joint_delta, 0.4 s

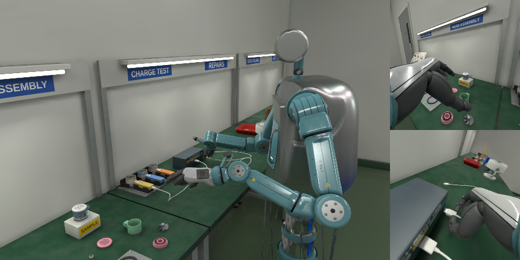R joints 18 11 -2 86 -33 -94 118, 467 -438 26, 37 -19 -91, -41 -91 3, 4, tips 18 33 106, 18 60 108, 7 45 63. L joints -12 31 1 132 3 -40 74, 469 277 207, 65 -44 -62, -74 -55 -39, 57, tips 15 3 125, 15 -96 125, 7 -44 74. Torso joints 361. Base. Camera 259 1192 656, 16 -95 -26, -99 -16 -2

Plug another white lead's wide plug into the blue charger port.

R513501501481501508501496t500502499i501495498m500500500 L500500500500500500500501t500500500i500500500m500500500 B500500500
